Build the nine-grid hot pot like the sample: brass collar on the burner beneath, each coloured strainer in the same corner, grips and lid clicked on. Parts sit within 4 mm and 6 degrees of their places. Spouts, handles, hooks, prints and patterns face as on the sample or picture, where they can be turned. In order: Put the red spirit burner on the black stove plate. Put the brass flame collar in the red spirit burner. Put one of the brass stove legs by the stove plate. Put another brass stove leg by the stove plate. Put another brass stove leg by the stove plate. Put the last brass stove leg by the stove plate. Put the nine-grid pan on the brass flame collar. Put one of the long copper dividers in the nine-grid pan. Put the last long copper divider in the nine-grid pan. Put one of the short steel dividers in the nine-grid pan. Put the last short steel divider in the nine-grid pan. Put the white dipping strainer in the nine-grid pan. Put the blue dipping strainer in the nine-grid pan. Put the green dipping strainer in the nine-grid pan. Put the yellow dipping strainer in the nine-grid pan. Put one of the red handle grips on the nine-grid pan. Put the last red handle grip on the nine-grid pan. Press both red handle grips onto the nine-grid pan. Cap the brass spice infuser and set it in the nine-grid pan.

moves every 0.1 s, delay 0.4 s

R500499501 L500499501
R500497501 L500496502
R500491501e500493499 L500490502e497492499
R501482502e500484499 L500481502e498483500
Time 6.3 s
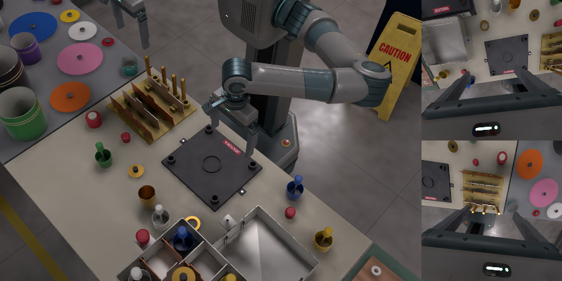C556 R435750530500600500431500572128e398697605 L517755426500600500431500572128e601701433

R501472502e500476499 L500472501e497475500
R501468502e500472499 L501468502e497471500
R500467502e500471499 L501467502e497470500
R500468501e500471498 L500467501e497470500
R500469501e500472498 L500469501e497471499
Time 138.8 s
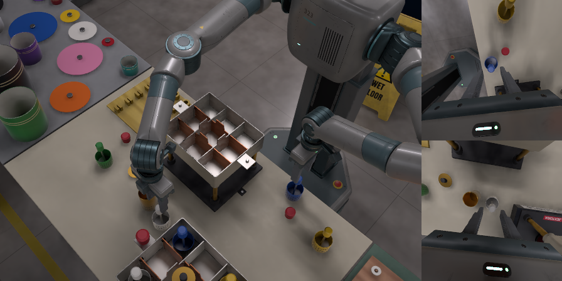C556 R462793394500600500571500429049e483716477 L573793419500600500429499430050e630693366

R501522503
R501515502
R501510502
hold
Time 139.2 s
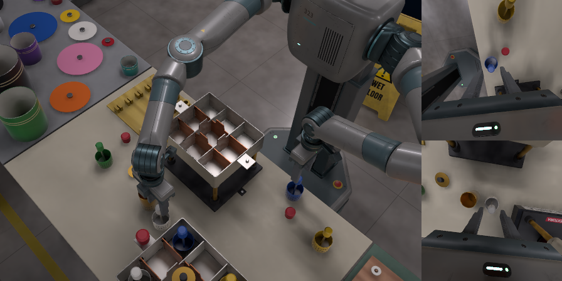C556 R462798393500600500571500429049e484719476 L573793419500600500429499430050e630693366

hold
hold
R500499503500500500463
hold
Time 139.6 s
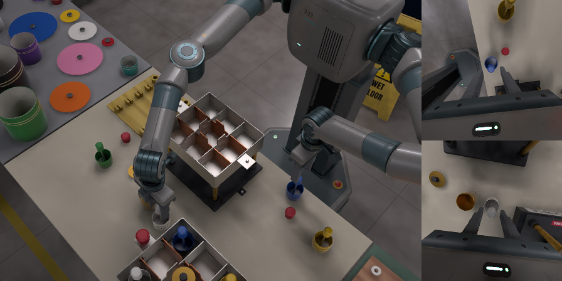C556 R462804393500600500571500429049e485723475 L573793419500600500429499430050e630693366

hold
hold
hold
hold
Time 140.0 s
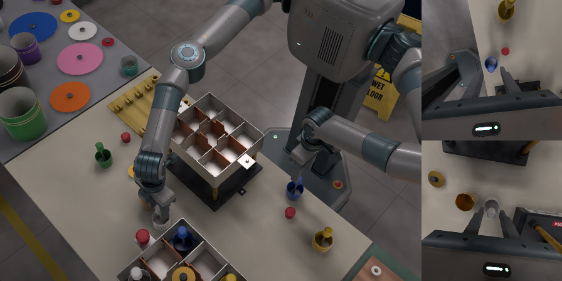C556 R462805393500600500571500429031e486723475 L573793419500600500429499430050e630693366

hold
hold
R501498504
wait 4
R501489502
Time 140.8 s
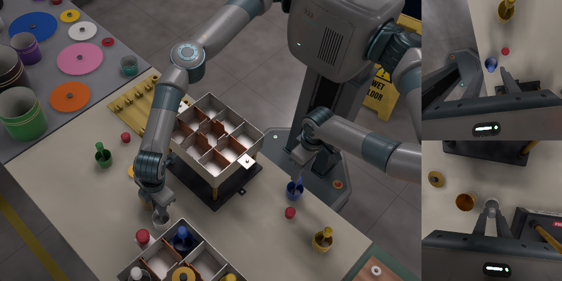C556 R462805393500600500571500429023e486723475 L573793419500600500429499430050e630693366

R501478503
R501460507500499500500
R503446513
R504435520500498500500
R507430527500497499500
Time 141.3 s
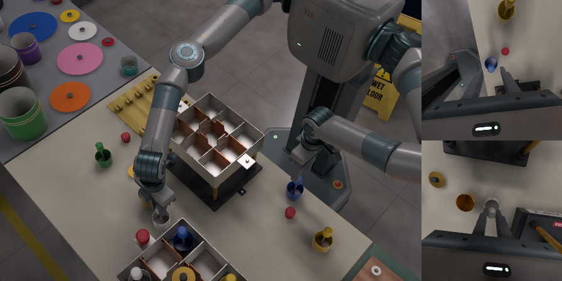C556 R462804394500600500571500429023e485723475 L573793419500600500429499430050e630693366

R508430534500496499500e470457535
R510432539500495499500e471457539
R511434545500495499500
R512437548501495499500
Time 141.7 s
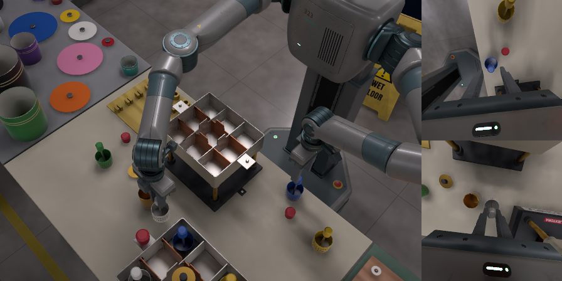C556 R463791396499600500571501430023e479714480 L573793419500600500429499430050e630693366

R512441553501494499500
R513446557501493499500
R515455563501492499500
R516465568501492499500
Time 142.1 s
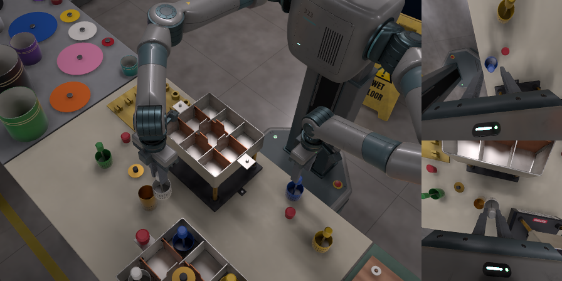C556 R465770406499600499574500433023e469701492 L573793419500600500429499430050e630693366

R517479572501491500500
R517490571501491499500
R515499562501492499500
R512504549501494499500
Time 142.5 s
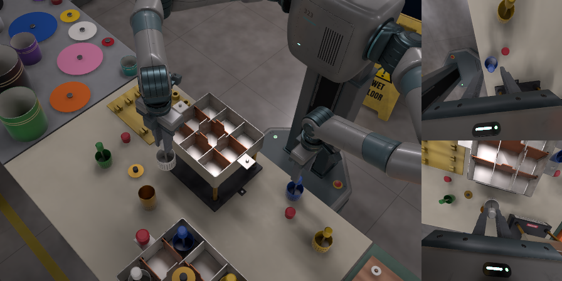C556 R469753422500600500579500438023e461690508 L573793419500600500429499430050e630693366

R508505532
hold
R503501508
hold
